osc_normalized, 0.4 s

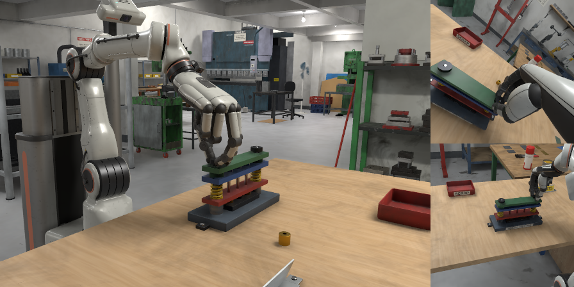R 493 -79 1015, 3 -1 -100, 99 -10 3, 17, tips 28 45 176, 34 85 178, 7 83 176, -14 60 80, -31 59 72. Base. Camera 905 -801 1202, -49 85 -19, 86 50 1

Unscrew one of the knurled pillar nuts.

[0.001, 0.006, 0.002, -0.005, -0.013, 0.353, 0.95, 0.000, 0.000, 0.000, 0.008, 0.016, 0.004, 0.000, 0.000, 0.000, 0.000, 0.000, 0.000, 0.000, 0.000, 0.000, 0.000, 0.000, 0.000]
